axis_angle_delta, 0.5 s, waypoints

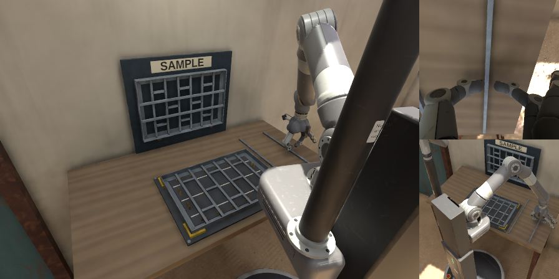R 578 -239 33, 1 -5 -100, 30 -95 5, 18, tips 0 -22 158, 30 125 157, 0 20 160, -30 125 157. Base. Camera -283 420 680, 82 -20 -53, -21 -98 3

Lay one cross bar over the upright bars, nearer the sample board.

position: 0.0 0.4 -3.1; rotation: 0.45 -0.85 -0.27 0.6; gripper: 1.8; thumb: 0.0 0.0 -0.1; index: 0.0 0.0 0.0; middle: 0.0 0.0 0.0; ring: 0.0 0.0 0.0
base: 0.0 0.0 0.0
